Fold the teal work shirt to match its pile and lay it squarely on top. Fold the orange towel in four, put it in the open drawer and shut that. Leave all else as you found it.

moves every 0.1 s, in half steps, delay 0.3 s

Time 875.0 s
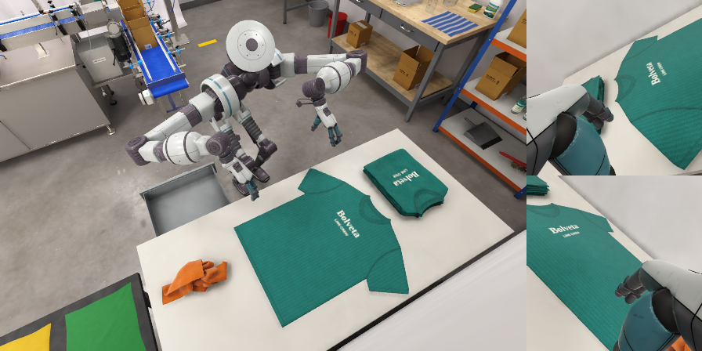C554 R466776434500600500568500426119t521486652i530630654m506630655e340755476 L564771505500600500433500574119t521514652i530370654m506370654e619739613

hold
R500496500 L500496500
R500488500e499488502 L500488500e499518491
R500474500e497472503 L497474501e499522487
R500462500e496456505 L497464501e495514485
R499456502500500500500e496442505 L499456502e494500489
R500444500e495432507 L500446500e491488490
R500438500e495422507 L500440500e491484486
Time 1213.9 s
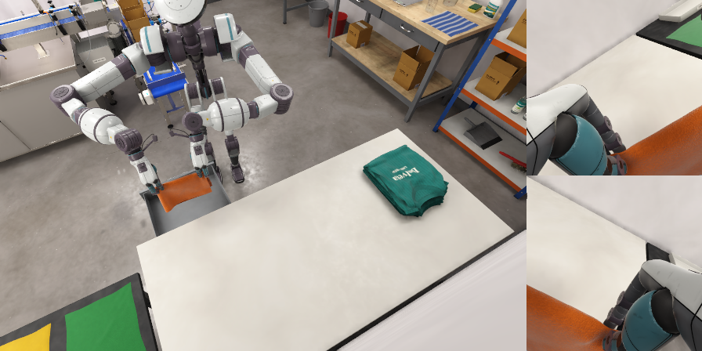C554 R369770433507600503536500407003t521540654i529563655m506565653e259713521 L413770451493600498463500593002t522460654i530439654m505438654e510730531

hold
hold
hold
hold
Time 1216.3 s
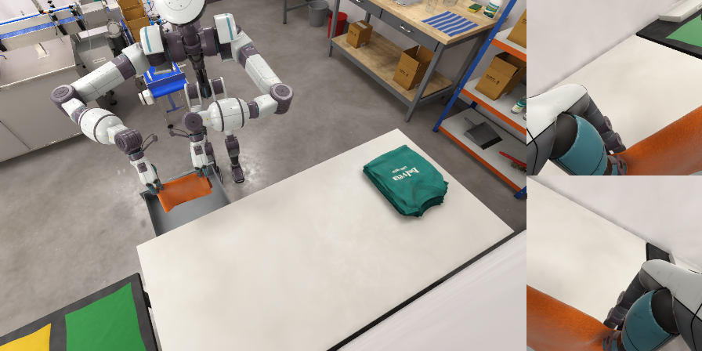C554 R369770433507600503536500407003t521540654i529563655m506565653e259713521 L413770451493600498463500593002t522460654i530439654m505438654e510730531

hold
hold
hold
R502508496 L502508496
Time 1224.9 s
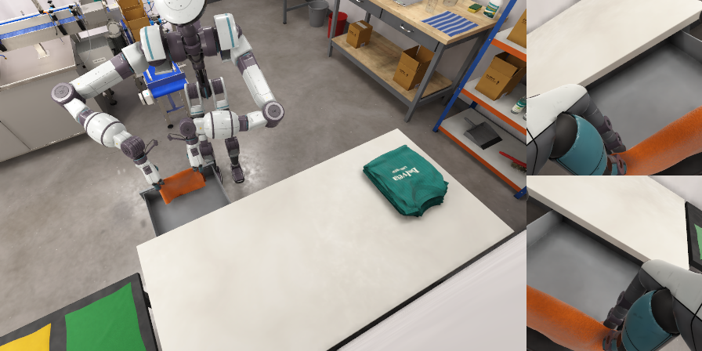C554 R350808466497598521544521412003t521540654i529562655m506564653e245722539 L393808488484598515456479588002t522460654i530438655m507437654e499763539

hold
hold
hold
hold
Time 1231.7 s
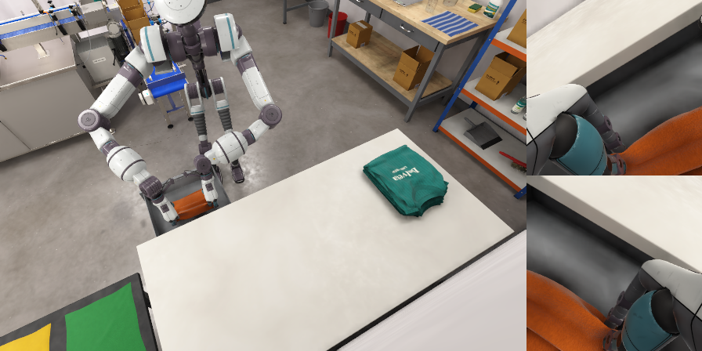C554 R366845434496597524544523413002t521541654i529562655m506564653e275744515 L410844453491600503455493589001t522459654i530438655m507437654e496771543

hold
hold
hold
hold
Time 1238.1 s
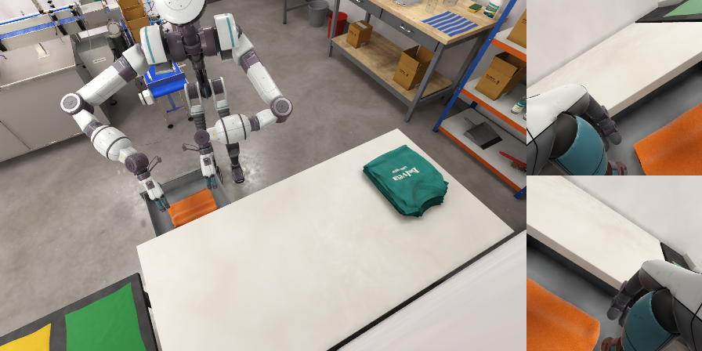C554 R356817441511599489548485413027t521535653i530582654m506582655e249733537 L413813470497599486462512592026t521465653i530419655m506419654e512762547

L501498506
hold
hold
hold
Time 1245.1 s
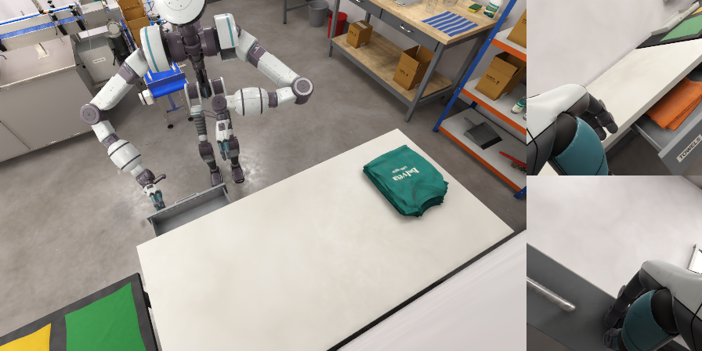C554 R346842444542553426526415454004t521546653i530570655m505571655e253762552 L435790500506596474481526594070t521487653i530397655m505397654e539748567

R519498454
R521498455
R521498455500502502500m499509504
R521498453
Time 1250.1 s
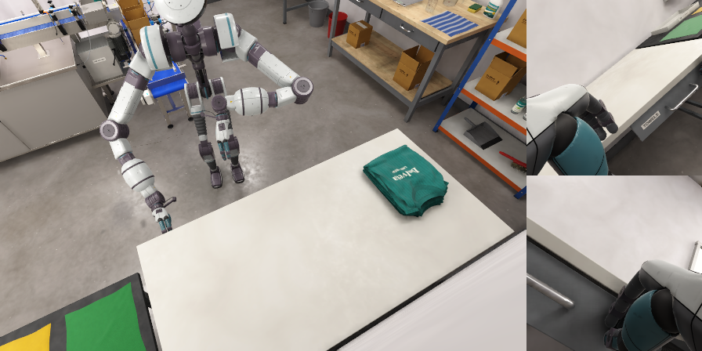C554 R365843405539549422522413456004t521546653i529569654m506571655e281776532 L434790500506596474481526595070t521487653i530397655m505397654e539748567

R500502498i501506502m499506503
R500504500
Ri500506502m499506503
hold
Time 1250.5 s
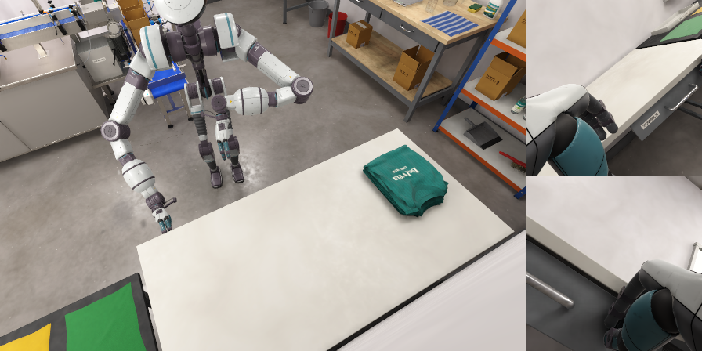C554 R365843404539548421522412457001t521546653i530567653m506568654e282777532 L434790500506596474481526594070t521487653i530397655m505397654e539748567

hold
Ri500505501m500504501
R502498500t500497500i500509501m500508501
R495498513502500500500t500493500i500513501m500512501
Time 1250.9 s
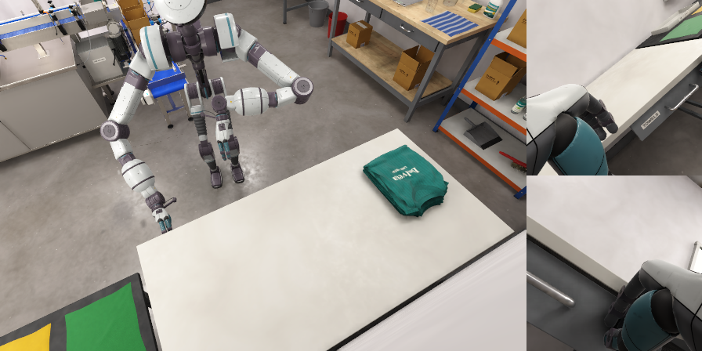C554 R365844405539549422522413457004t521546653i530570655m505571655e281776532 L435790500506596474480526595070t521487653i530397655m505397654e539748567

R487496528504500502500t500490500i500517500m500516500
R479492543506498501500t500488500i500515499m501517499
R471488551506498503500t500488500i500508499m501509498
R468484554508500503500t500488500i500505500m500505499
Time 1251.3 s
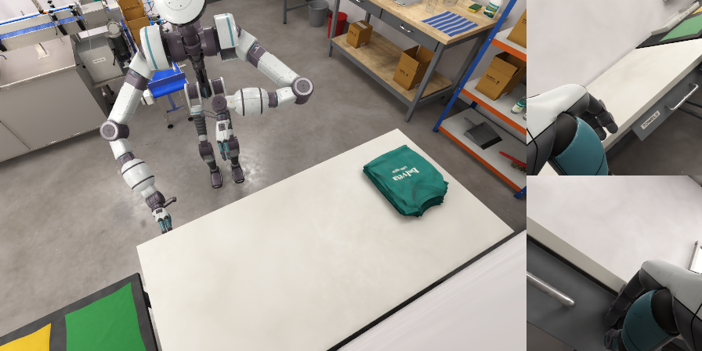C554 R365843406539549422522413456012t521543653i530576655m505576656e280776533 L435791500506597475480526595070t521487653i530397655m505397654e539748567

R468482554513500507500t500488500i500505500m500504499
R467476552519500508500t500488500i500508500m500507500
R467470550521498510500t500488500i500510500m500510500
R467464548521498512500t500489500i500511500m500511500e436434525
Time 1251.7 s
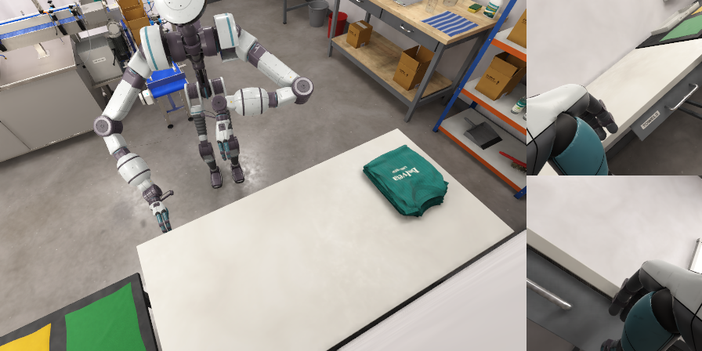C554 R359841415538554425524416452041t521530653i530590654m506591654e270772539 L435791500506597474481526595070t521487653i530397655m505397654e539748567

R467460546521500512500t501489500i500511500m500511500e440428521
R469454544523500510500
R469452544523498510500
R468444542523498512500t500498500
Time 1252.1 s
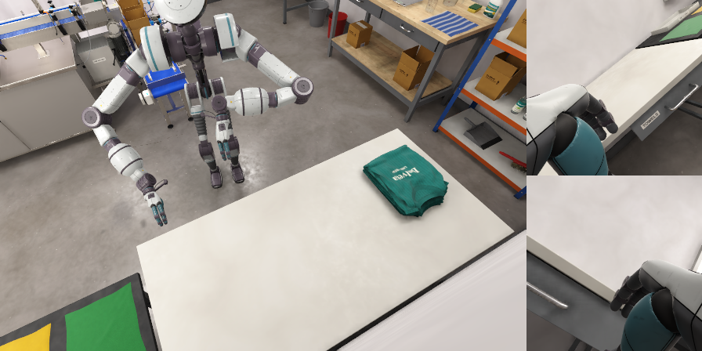C554 R352837426534566433530425441065t521515653i530600655m506601654e256761546 L435791500506597474481526595070t521487653i530397655m505397654e539748567

R470442539521500512500
R473444533519500510500
R477454527517500508500
R482460518515500506500
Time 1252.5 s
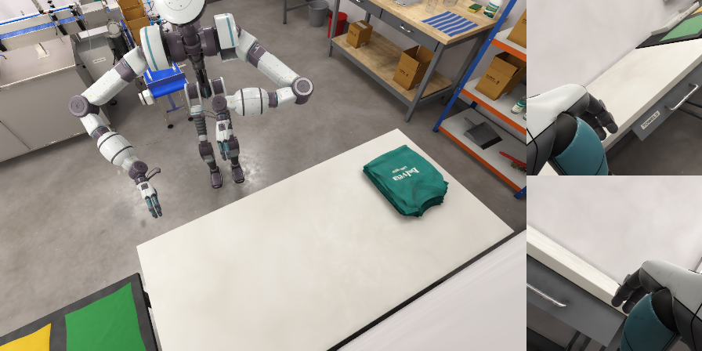C554 R346827436528578444535438430080t522508653i530608654m506608654e245745550 L435791500506597474481526595070t521487653i530397655m505397654e539748567

R489474513510500503500
R494486505
hold
hold
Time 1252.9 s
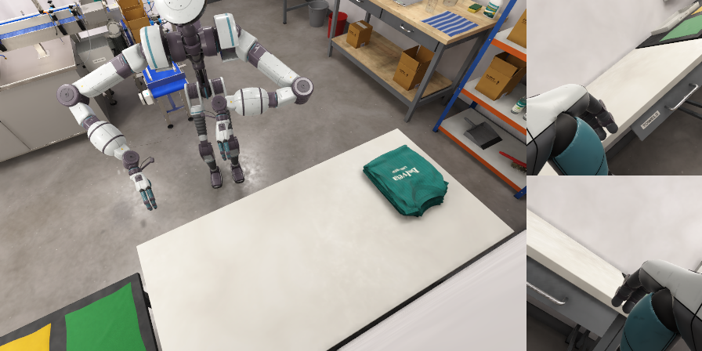C554 R341818442523586454538449423080t521507653i530608654m506608654e239731552 L435791500506597474480526595070t521487653i530397655m505397654e539748567

hold
hold
E502500
E518497
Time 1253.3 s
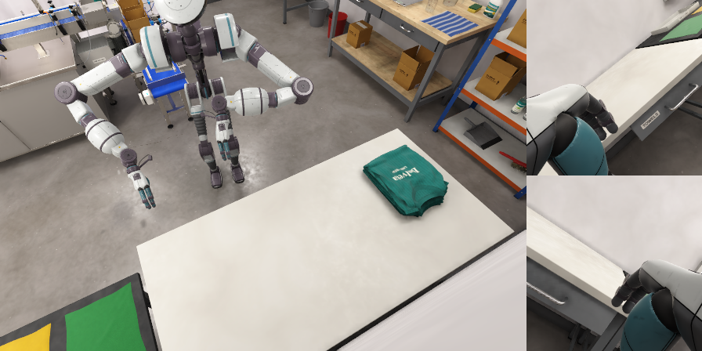C554 R340816443523587456539450422080t521507653i530608654m506608654e239729553 L435791500506597474481526595070t521487653i530397655m505397654e539748567

E547491
E582484
E613477
E632473
E636473
E622476
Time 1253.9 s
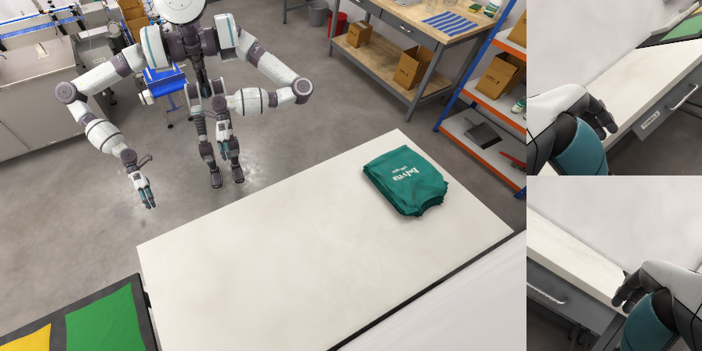C554 R340816443523587456539450422080t521507653i530608654m506608654e239729553 L435791500506597474481526595070t521487653i530397655m505397654e539748567

E593482
hold
hold
hold
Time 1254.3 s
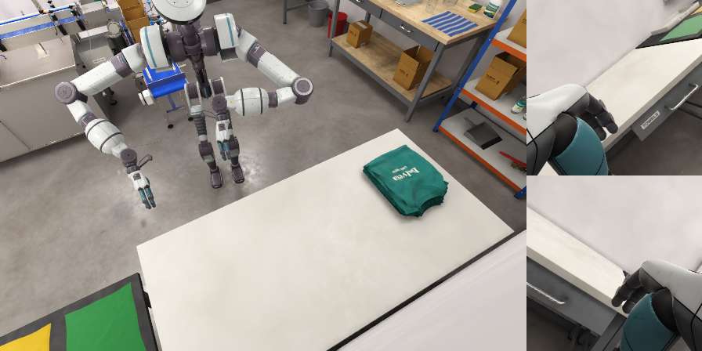C554 R340816443523587456539450422080t521507653i530608654m506608654e239729553 L435791500506597474481526595070t521487653i530397655m505397654e539748567

hold
hold
hold
hold
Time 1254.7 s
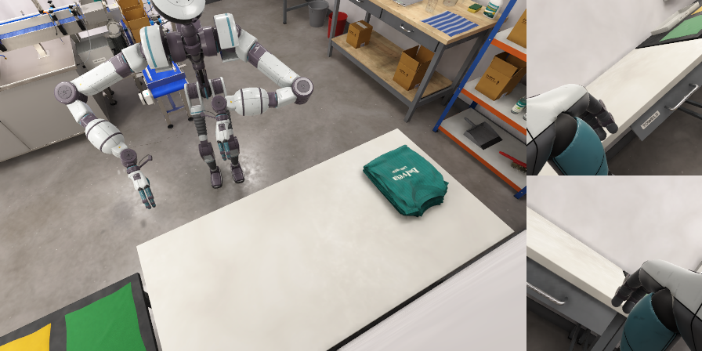C554 R340816443523587456539450422080t521507653i530608654m506608654e239729553 L435791500506597474480526595070t521487653i530397655m505397654e539748567

hold
hold
hold
hold
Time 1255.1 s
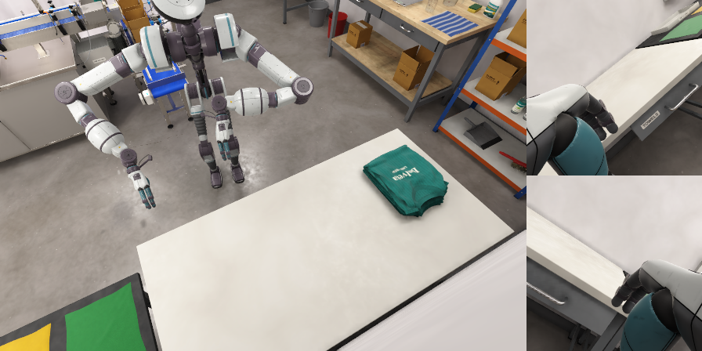C554 R340816443523587456539450422080t521507653i530608654m506608654e239729553 L435791500506597474481526595070t521487653i530397655m505397654e539748567

hold
hold
hold
hold
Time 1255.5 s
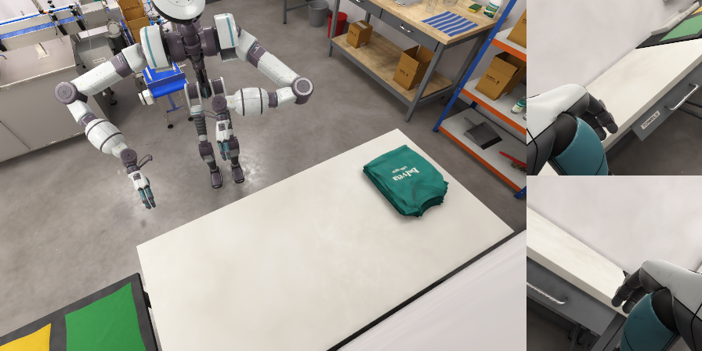C554 R340816443523587456539450422080t521507653i530608654m506608654e239729553 L435791500506597474481526595070t521487653i530397655m505397654e539748567

done
